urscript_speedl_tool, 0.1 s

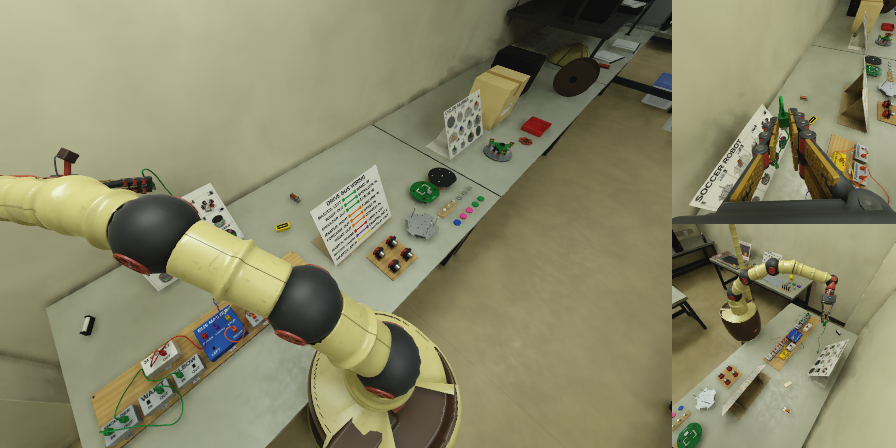R -553 525 543, 29 59 75, 94 -1 -35, 15. Base. Camera 1074, 1 79 61, 100 -1 0

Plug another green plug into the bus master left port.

speedl(in_tool([-0.002, 0.000, -0.003, 0.00, 0.00, 0.00]), a=5)
rq_move(255)
set_base([0.001, 0.264, 0.00])
